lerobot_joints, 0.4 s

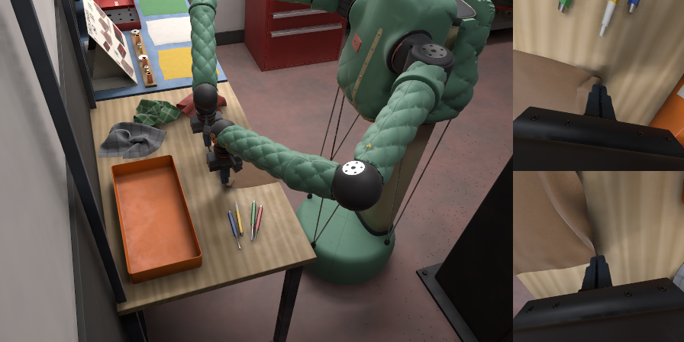R joints 96 28 -117 106 -92 65 -12, 705 -30 886, -1 0 -100, 100 0 -1, 2. L joints 89 44 -109 112 81 -72 -21, 693 167 886, -1 -1 -100, 100 0 -1, 2. Torso joints 731. Base. Camera 966 1176 2011, -25 -65 -72, -95 31 5
{"right_j1.pos": 95.6, "right_j2.pos": 27.8, "right_j3.pos": -117.1, "right_j4.pos": 106.3, "right_j5.pos": -92.2, "right_j6.pos": 64.9, "right_j7.pos": -12.4, "right_grip.pos": 2, "left_j1.pos": 88.8, "left_j2.pos": 44.4, "left_j3.pos": -108.9, "left_j4.pos": 112.1, "left_j5.pos": 81.4, "left_j6.pos": -71.8, "left_j7.pos": -20.9, "left_grip.pos": 2, "t1.pos": 731.3, "forward.pos": 0.0, "left.pos": 0.0, "turn_left.pos": 0.0}

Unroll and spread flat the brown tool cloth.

{"right_j1.pos": 95.3, "right_j2.pos": 27.5, "right_j3.pos": -117.1, "right_j4.pos": 105.3, "right_j5.pos": -92.4, "right_j6.pos": 64.8, "right_j7.pos": -12.9, "right_grip.pos": 1, "left_j1.pos": 88.5, "left_j2.pos": 43.9, "left_j3.pos": -108.8, "left_j4.pos": 110.6, "left_j5.pos": 81.2, "left_j6.pos": -71.6, "left_j7.pos": -21.7, "left_grip.pos": 0, "t1.pos": 731.3, "forward.pos": 0.0, "left.pos": 0.0, "turn_left.pos": 0.0}
